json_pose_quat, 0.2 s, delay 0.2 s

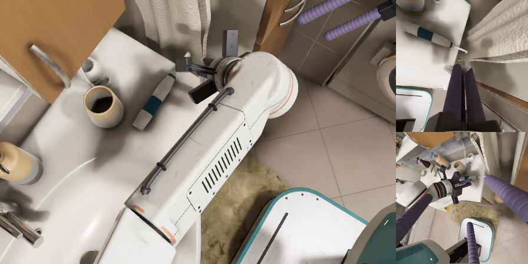R 427 -274 327, 56 55 -62, 72 -69 5, 116. L 555 -167 143, 53 -23 -81, 44 -74 50, 10. Camera 385 134 912, 14 -22 -96, -84 -54 0
{"right": {"position": [0.427, -0.274, 0.327], "rotation": [0.152, -0.824, -0.362, -0.409], "gripper": 0.116}, "left": {"position": [0.555, -0.167, 0.143], "rotation": [0.202, 0.905, 0.295, 0.228], "gripper": 0.010}}

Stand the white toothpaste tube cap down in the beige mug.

{"right": {"position": [0.428, -0.274, 0.327]}, "left": {"position": [0.554, -0.167, 0.148], "rotation": [0.202, 0.906, 0.296, 0.227], "gripper": 0.000}}
